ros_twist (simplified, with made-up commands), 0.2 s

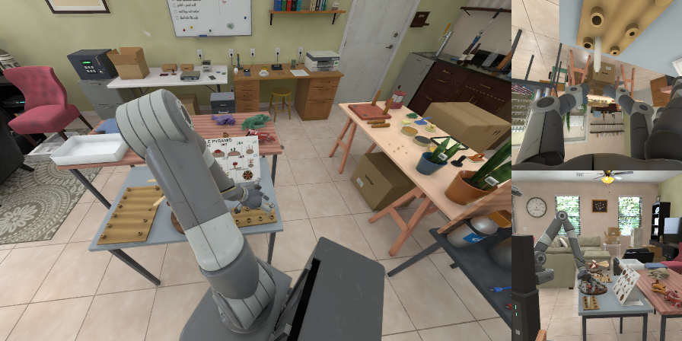R 187 -404 136, -40 -59 -70, 83 -56 -1, 24, tips 0 -25 176, 30 124 157, 0 22 178, -30 124 157. Base. Head -61 44. Camera -19 85 863, 35 -62 -70, -87 -49 0

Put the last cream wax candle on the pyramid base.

twist: {linear: {x: 0.000, y: 0.000, z: -0.056}, angular: {x: 0.00, y: 0.00, z: 0.00}}
gripper: {position: 0.024}
thumb: {thumb_x: 0.000, thumb_y: 0.000, thumb_z: 0.000}
index: {index_x: 0.000, index_y: 0.000, index_z: 0.000}
middle: {middle_x: 0.000, middle_y: 0.000, middle_z: 0.000}
ring: {ring_x: 0.000, ring_y: 0.000, ring_z: 0.000}
cmd_vel: {linear: {x: 0.000, y: 0.000}, angular: {z: 0.00}}
head: {pan: 0.00, tilt: 0.00}
